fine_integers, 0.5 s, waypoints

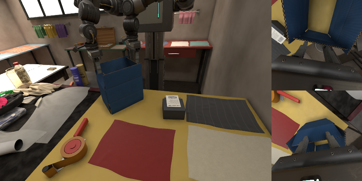R 640 -187 1080, 1 0 -100, -67 -74 0, 60. L 458 -21 1080, -1 0 -100, -67 -74 1, 60. Base. Camera 1218 267 1366, -78 -31 -54, -32 95 -8
63998,-18678,107977,-29336,11230,-82,5976,45800,-2106,107962,29305,-11223,-82,6008,0,0,0

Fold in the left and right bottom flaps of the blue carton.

61482,-16479,106133,-29344,11194,12,5976,48280,-4396,106200,29276,-11204,3,6008,16,0,0
